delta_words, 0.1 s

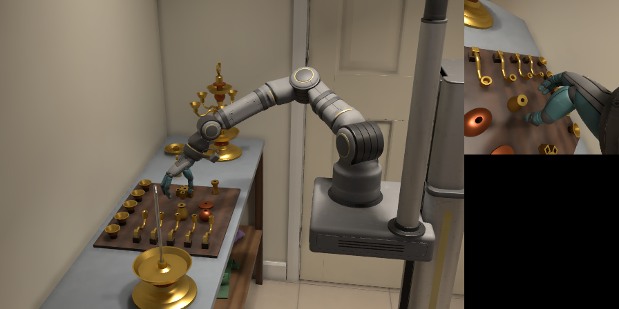R -176 762 1403, 0 100 0, -94 0 -35, 52, tips 12 8 105, 20 72 105, 6 72 105. Base. Camera 857, -1 42 91, 100 2 0

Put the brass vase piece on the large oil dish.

R right 5 down 23 near 13t500500500i500500500m500500500 B500500500
